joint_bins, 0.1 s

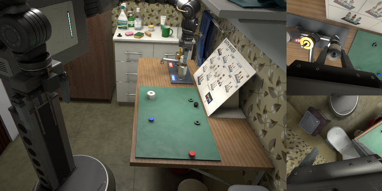R joints 143 38 -124 143 -59 25 -171, 350 -260 1210, 0 0 -100, 0 100 0, 110. L joints 105 67 -123 77 -73 10 -56, 466 620 1026, 0 0 -100, 43 -90 0, 41. Torso joints 859. Base. Camera 740 -531 1561, -34 74 -58, 90 44 4

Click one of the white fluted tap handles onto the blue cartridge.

128 128 128 128 128 128 128 255 128 128 128 128 128 128 128 73 128 128 128 128
